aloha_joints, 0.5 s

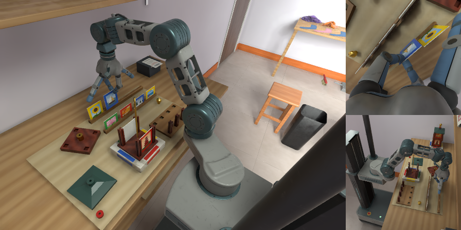R joints 29 -33 27 80 -2 73 4, 641 -36 134, 0 1 -100, 100 5 0, 0, tips 0 -8 157, 126 0 136, 0 8 156, -124 0 137. Torso joints 576. Base. Camera 31 381 655, 40 -61 -68, -80 -60 8
[0.498, -0.584, 0.475, 1.389, -0.040, 1.272, 0.073, 0.00, 0.000, -0.008, 0.157, 0.126, 0.000, 0.136, 0.000, 0.008, 0.156, -0.124, 0.000, 0.137, 0.576, 0.000, 0.000, 0.000]

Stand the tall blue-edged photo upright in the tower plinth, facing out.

[0.433, -0.691, 0.102, 1.685, 0.014, 1.356, 0.601, 0.00, 0.000, -0.003, 0.154, 0.126, 0.000, 0.136, 0.000, -0.001, 0.151, -0.126, 0.000, 0.136, 0.576, 0.000, 0.000, 0.000]
